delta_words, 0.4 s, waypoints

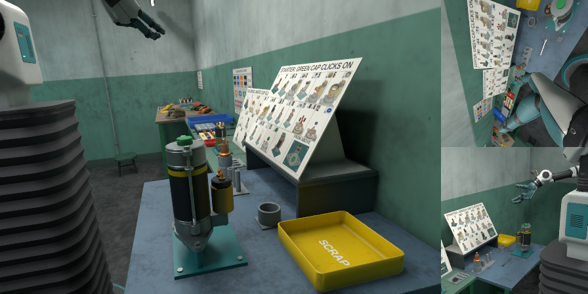R -172 -170 757, 32 6 94, 37 91 -19, 96, tips 15 -12 123, 23 106 124, 6 106 125, -10 40 67, -21 39 60. Base. Camera 361, -2 25 97, 100 7 0

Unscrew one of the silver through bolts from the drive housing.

R right 41 up 27 near 30 tipaway 33 cw 21 tipleft 27t500500500i500500500m500500500r500500500l500500500 B500500500
